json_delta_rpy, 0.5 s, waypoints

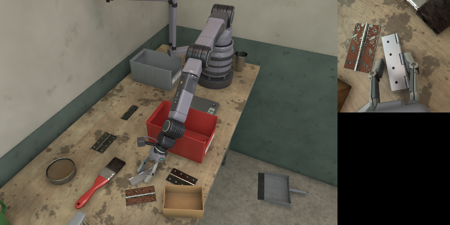R 487 -514 17, 16 -60 -78, -97 -26 -1, 38. Camera 1002 -596 763, -71 24 -66, 32 95 0

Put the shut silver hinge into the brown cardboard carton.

{"arm": {"position": {"x": 1.3, "y": -0.3, "z": 19.3}, "rotation": {"roll": 0.1, "pitch": -0.2, "yaw": -0.1}, "grip": 0.32}}
